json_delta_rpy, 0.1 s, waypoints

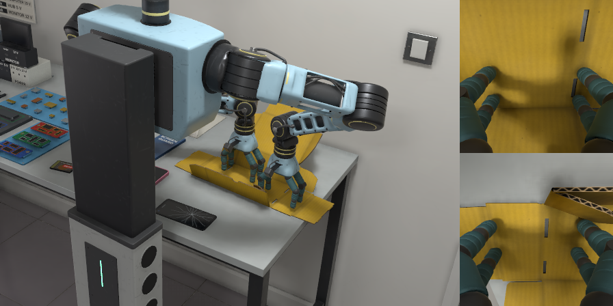R 331 -212 28, 1 0 -100, 0 100 0, 88, tips 19 -51 131, 19 53 131, -19 51 131, -19 -51 131. L 390 -43 16, 0 0 -100, 4 100 0, 89, tips 19 52 131, 19 -52 131, -19 -54 131, -19 53 131. Base. Camera -972 -872 986, 73 47 -50, 56 -83 5

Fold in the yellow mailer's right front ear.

{"right": {"position": {"x": -6.3, "y": 5.6, "z": -4.6}, "rotation": {"roll": 0.1, "pitch": 0.2, "yaw": 0.0}, "grip": 0.80, "thumb": {"thumb_x": 0.0, "thumb_y": 0.3, "thumb_z": 0.1}, "index": {"index_x": 0.0, "index_y": 2.7, "index_z": -0.4}, "middle": {"middle_x": 0.0, "middle_y": -0.6, "middle_z": -0.1}, "ring": {"ring_x": 0.0, "ring_y": 0.1, "ring_z": 0.1}}, "left": {"position": {"x": -0.5, "y": 0.9, "z": -8.3}, "rotation": {"roll": 0.5, "pitch": -0.3, "yaw": 0.4}, "grip": 0.76, "thumb": {"thumb_x": -0.1, "thumb_y": -2.3, "thumb_z": 1.1}, "index": {"index_x": 0.0, "index_y": 0.8, "index_z": 0.9}, "middle": {"middle_x": 0.0, "middle_y": -0.2, "middle_z": -0.2}, "ring": {"ring_x": 0.0, "ring_y": 0.2, "ring_z": 0.4}}, "base": {"forward": 0.1, "left": 0.4, "turn_left": 0.0}}
